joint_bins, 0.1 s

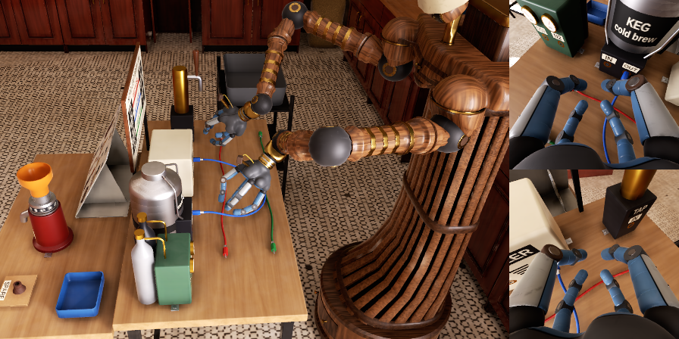R joints 41 105 -122 116 40 -72 -103, 780 -305 134, 66 -35 -67, -75 -40 -53, 44, tips 0 -32 179, 32 -1 179, 0 32 179, -32 0 179. L joints 27 102 -119 118 45 -86 -95, 734 154 134, 66 34 -67, 74 -41 53, 44, tips 0 32 179, 32 0 179, 0 -32 179, -32 0 179. Torso joints 290. Base. Camera 813 1415 1216, -10 -80 -59, -99 10 4

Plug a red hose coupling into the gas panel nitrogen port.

128 127 129 126 133 120 134 58 128 128 128 128 128 128 128 128 128 128 128 128 127 126 129 128 134 118 137 58 128 128 128 128 128 128 128 128 128 128 128 128 128 128 128 128
